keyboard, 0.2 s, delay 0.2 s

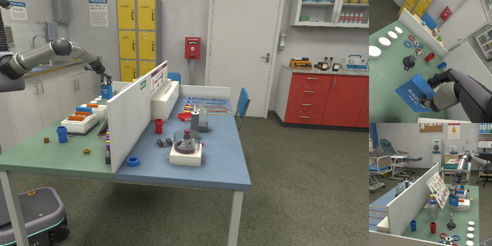R -516 386 1729, 0 100 0, 52 0 85, 20, tips 13 22 104, 20 54 105, 5 54 105, -8 35 47. Base. Camera 560, 1 34 94, 100 -3 0

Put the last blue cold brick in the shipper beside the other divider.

> a3 r12 s23 q2 x15
